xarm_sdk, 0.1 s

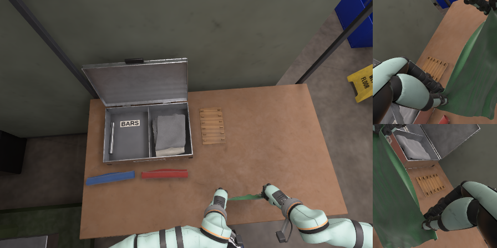R 447 -107 1102, 0 0 -100, 93 37 0, 0, tips 12 32 106, 18 41 105, 3 40 106. L 448 57 1102, -1 0 -100, -93 37 0, 0, tips 13 -33 105, 18 -42 106, 3 -38 105. Base. Camera 447 172 1891, 34 -3 -94, -9 -100 0
right.set_servo_cartesian([447.4, -107.1, 1102.2, 179.9, 0.1, 111.9])
right.set_gripper_position(0)
right.move_thumb(12.0, 32.1, 106.2)
right.move_index(17.5, 41.2, 105.2)
right.move_middle(3.4, 39.9, 106.5)
left.set_servo_cartesian([447.6, 56.8, 1102.4, 179.8, -0.3, -111.8])
left.set_gripper_position(0)
left.move_thumb(13.4, -32.7, 105.2)
left.move_index(18.5, -42.1, 105.5)
left.move_middle(3.1, -37.5, 105.3)
base.move(0.0, 0.0, 0.0)

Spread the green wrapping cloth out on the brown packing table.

right.set_servo_cartesian([447.8, -107.5, 1101.9, 179.9, 0.1, 111.9])
right.set_gripper_position(1)
right.move_thumb(13.2, 48.5, 100.4)
right.move_index(17.0, 32.5, 101.5)
right.move_middle(4.0, 34.0, 103.4)
left.set_servo_cartesian([447.9, 57.2, 1102.2, 179.8, -0.3, -111.8])
left.move_thumb(14.0, -45.6, 100.7)
left.move_index(17.1, -34.0, 102.7)
left.move_middle(3.7, -34.3, 103.6)
base.move(-0.1, -0.1, 0.0)
